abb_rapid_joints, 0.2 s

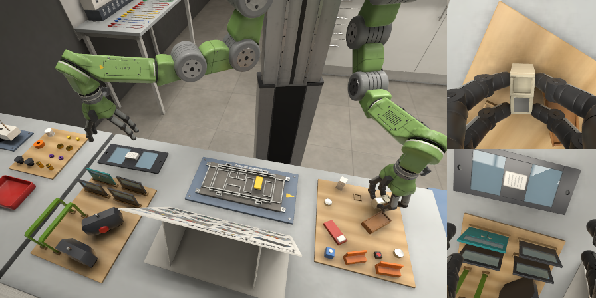R joints 70 9 70 28 128 137 -32, 250 -670 202, 0 0 -100, 0 100 0, 126, tips 18 -74 147, 18 74 147, -18 74 147, -18 -74 147. L joints 2 -19 46 75 134 128 -36, 444 211 49, 0 0 -100, 98 21 0, 19, tips 18 18 146, 18 -17 146, -18 -17 146, -18 18 146. Torso joints 825. Base. Camera 852 -251 776, -67 -5 -74, 0 100 -6
T_ROB_R: MoveAbsJ [70.3,9.2,69.8,28.3,128.3,136.8,-32.0], vmax, fine, tool0;
T_ROB_R: g_MoveTo 126.1;
T_ROB_R: Set_thumb [18.4,-73.8,146.7];
T_ROB_R: Set_index [18.4,73.7,146.7];
T_ROB_R: Set_middle [-18.4,73.7,146.7];
T_ROB_R: Set_ring [-18.4,-73.7,146.7];
T_ROB_L: MoveAbsJ [2.4,-18.6,46.5,74.6,134.2,128.3,-36.1], vmax, fine, tool0;
T_ROB_L: g_MoveTo 19.3;
T_ROB_L: Set_thumb [18.4,18.2,146.0];
T_ROB_L: Set_index [18.4,-17.0,146.1];
T_ROB_L: Set_middle [-18.4,-17.3,146.4];
T_ROB_L: Set_ring [-18.4,17.8,146.1];
Set_torso [824.9];
Set_base [0.0,0.0,0.0];

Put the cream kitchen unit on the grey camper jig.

T_ROB_R: MoveAbsJ [70.3,9.2,69.8,28.2,128.3,136.8,-32.0], vmax, fine, tool0;
T_ROB_R: Set_index [18.4,73.6,146.7];
T_ROB_R: Set_middle [-18.4,73.6,146.7];
T_ROB_L: MoveAbsJ [1.2,-20.6,51.7,75.3,129.8,134.9,-39.6], vmax, fine, tool0;
T_ROB_L: g_MoveTo 4.3;
T_ROB_L: Set_thumb [18.4,10.6,143.0];
T_ROB_L: Set_index [18.4,-5.2,141.6];
T_ROB_L: Set_middle [-18.4,-5.2,142.3];
T_ROB_L: Set_ring [-18.4,5.4,141.1];
Set_base [0.2,-0.1,0.0];
